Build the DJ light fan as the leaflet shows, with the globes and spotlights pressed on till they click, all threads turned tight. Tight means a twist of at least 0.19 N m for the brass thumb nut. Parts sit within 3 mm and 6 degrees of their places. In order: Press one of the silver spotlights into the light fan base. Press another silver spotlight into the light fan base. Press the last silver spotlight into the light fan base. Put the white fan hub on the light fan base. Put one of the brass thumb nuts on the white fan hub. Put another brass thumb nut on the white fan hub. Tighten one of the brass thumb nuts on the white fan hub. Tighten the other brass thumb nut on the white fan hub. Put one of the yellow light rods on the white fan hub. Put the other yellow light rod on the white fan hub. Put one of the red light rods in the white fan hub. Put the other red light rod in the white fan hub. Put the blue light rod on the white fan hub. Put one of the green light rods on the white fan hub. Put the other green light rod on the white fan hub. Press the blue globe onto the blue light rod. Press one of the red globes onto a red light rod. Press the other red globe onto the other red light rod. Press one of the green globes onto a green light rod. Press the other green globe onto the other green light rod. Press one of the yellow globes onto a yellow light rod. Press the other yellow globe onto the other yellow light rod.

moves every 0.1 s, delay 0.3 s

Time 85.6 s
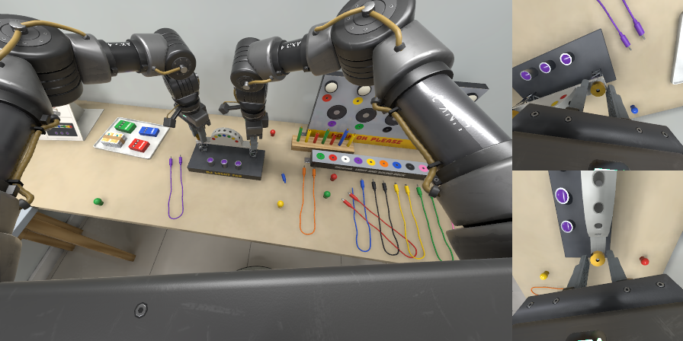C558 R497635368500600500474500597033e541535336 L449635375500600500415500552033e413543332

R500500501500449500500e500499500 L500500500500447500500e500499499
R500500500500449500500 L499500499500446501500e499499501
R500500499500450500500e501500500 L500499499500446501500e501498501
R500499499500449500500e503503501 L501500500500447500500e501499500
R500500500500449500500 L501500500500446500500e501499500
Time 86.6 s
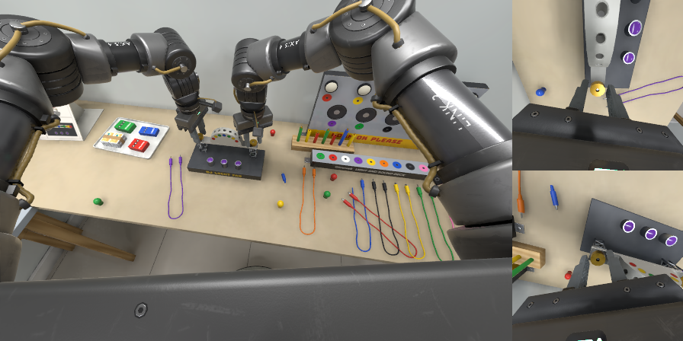C558 R496634368500600500415500447033e542535336 L449634375500600500485500401033e413543332

R500499500500449500500e502502501 L500500500500446500500e501499499
R501500500500450500500e503502501 L500500500500447500500e501501499
R500499500500449500500e501499500 L501499500500446500500e500499500
R500500499500449500500e501501500 L500499500500446500500e500500501
R500500500500449500500 L500499500500446500500
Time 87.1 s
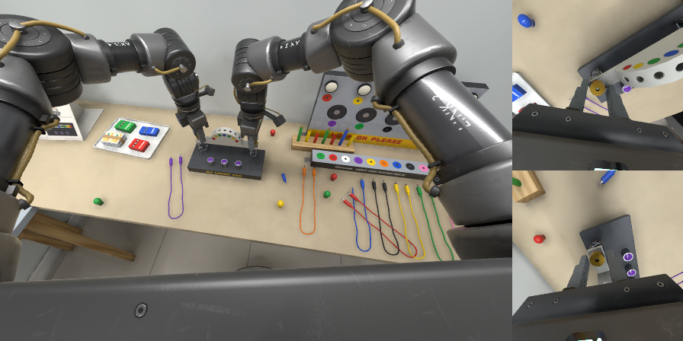C558 R497634368500600500493500400033e542534336 L450634375500600500574500433033e413543332

R500500500500453500500 L500500499500451500500
R499499500500470500500 L500501499500469500500
R500499500500489500500 L500500500500488500500
hold
hold
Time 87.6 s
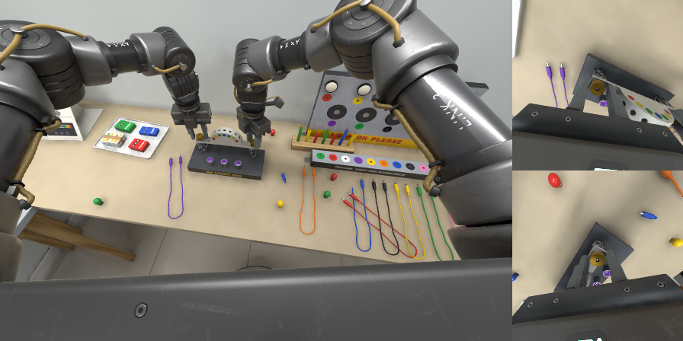C558 R496634368500600500573500431033e540532335 L450634375500600500598500519033e412546331

R500500500500501500467 L500500500500501500467
hold
R499500499500500500500 L499500500500500500500
hold
hold
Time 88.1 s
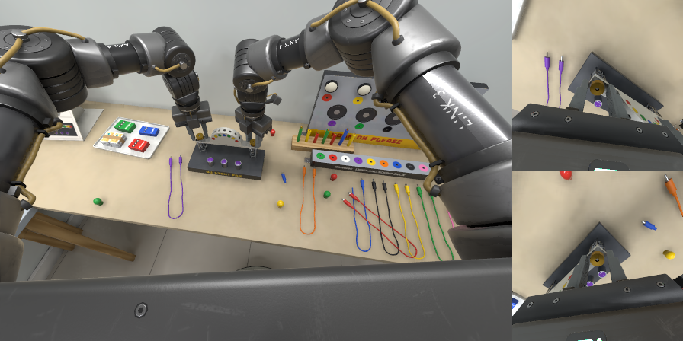C558 R497634368500600500575500434033e540532335 L450634375500600500597500523033e412546332

hold
R500500500500503500500 L500500499500503500500
R500500500500521500500 L500500499500522500500
R500500500500540500500 L500500499500542500500e504488500
R500500500500549500500 L500500500500551500500
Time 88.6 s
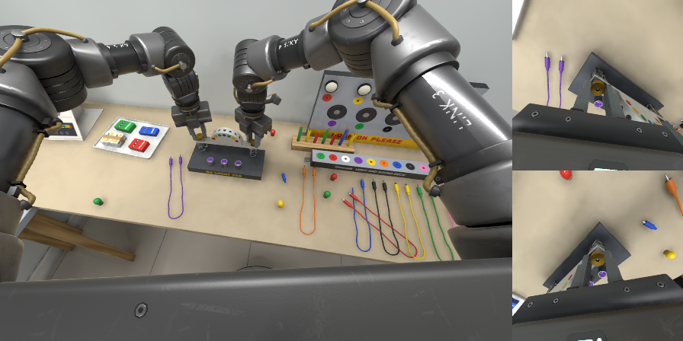C558 R497634368500600500574500433025e540532335 L449634375500600500598500522025e412546331

R500500500500550501500 L500500499500553500500
R500500500500550501500 L500500499500553500500
R500500500500551500500 L500500499500554500500e505487500
R500500500500551500500 L500500499500553500500
R500500500500551500500 L500500499500553500500
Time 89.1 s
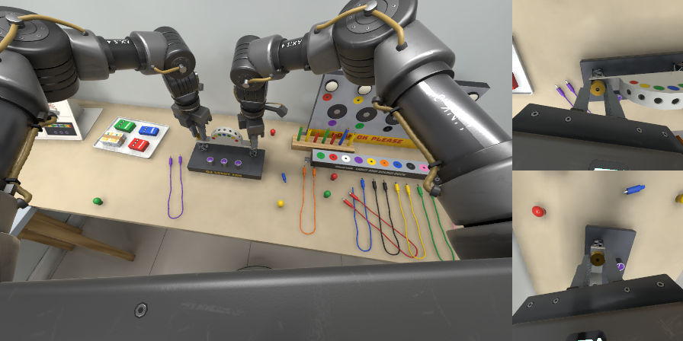C558 R497634368500600500499500400025e543538336 L449634375500600500579500439025e414540331

R500500500500551500500e504509502 L500500499500553500500
R500500500500550500500e502505501 L500500499500553500500e502496500
R500500500500550500500e501501500 L500500499500553500500e499500500
R500500500500551500500e501500500 L500500499500554500500e500503501
R500500500500552500500e501500501 L500500499500554500500
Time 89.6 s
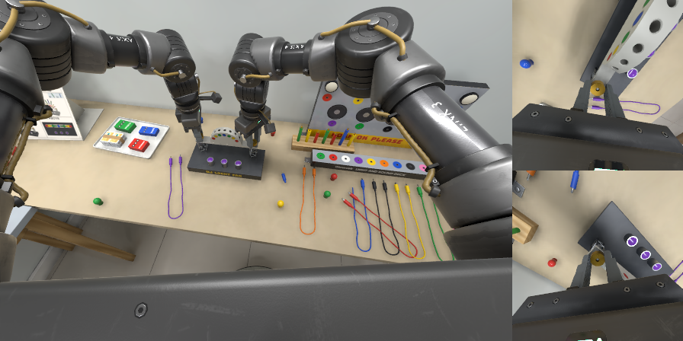C558 R496634368500600500419500441025e545543337 L449634375500600500493500400025e416535331

R500500500500552500500e501500500 L500500499500554500500e499500500
R500500500500551500500e501501500 L500500499500553500500e498502500
R500500500500550500500e501499500 L500500499500553500500e498501500
R500500500500551500500e501500500 L500500499500553500500e498500500
R500500500500551500500e501500500 L500500499500553500500e498501500
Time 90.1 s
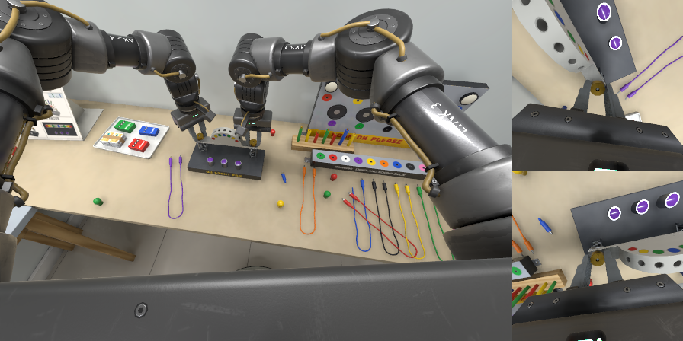C558 R496634368500600500405500531025e545544337 L449634375500600500413500450025e416535331

R500500500500551500500e501498501 L500500499500554500500
R500500500500551500500e500499500 L500500499500554500500e500500500
R500500500500550500500e500500500 L500500499500553500500e497504500
R500500500500491500500e500500500 L500500500500491500500e501498500
hold
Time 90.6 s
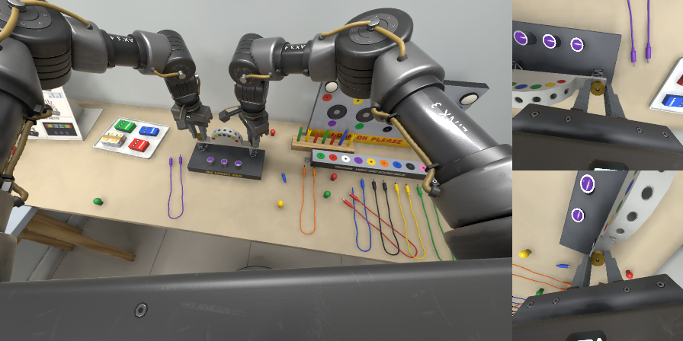C558 R496634368500600500469500595025e545543337 L449634375500600500410500545025e417535332

hold
hold
hold
R500500500500511500500 L500500501500511500500e498504500
R500500500500522500500e501501501 L500500501500521500500
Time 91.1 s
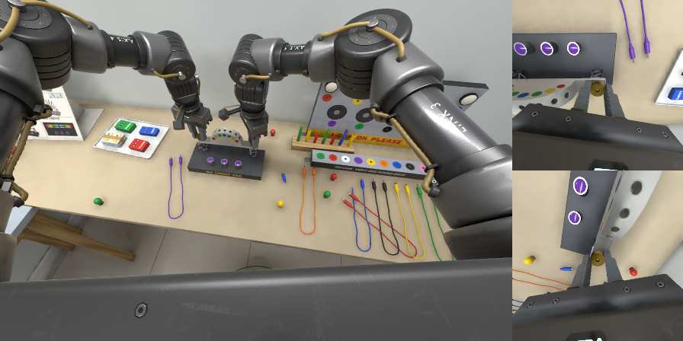C558 R497634368500600500461500592024e545544337 L449635375500600500407500537024e417534332

R500500500500526500500e500498500 L501500501500526500500e500501500
R500500500500525500500 L501500501500525500500e499502500
R500500500500516500500 L501500501500517500500
hold
hold
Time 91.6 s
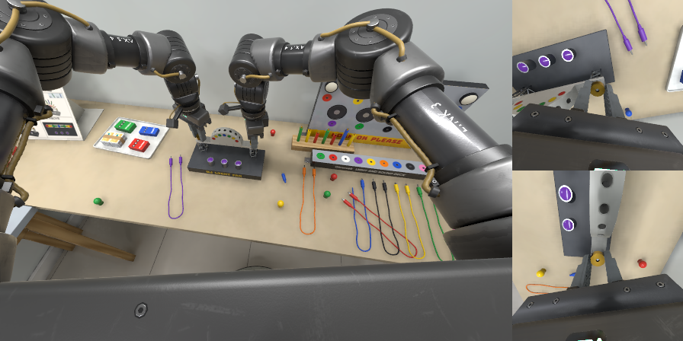C558 R496634368500600500494500600025e545544337 L449634375500600500424500565024e417535332

hold
R501500500500503500500
R501500500500506500500
R501500500500508500500
R500500500500508500500e499497500
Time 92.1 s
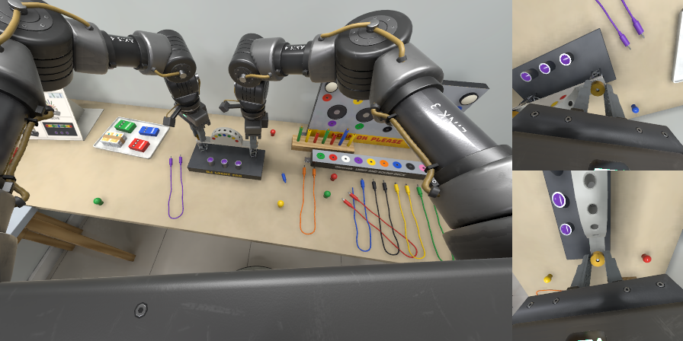C558 R496634368500600500500500600024e545544337 L450634375500600500427500569024e417535332

hold
hold
hold
R500499500500501500513 L501499500501501500513
hold
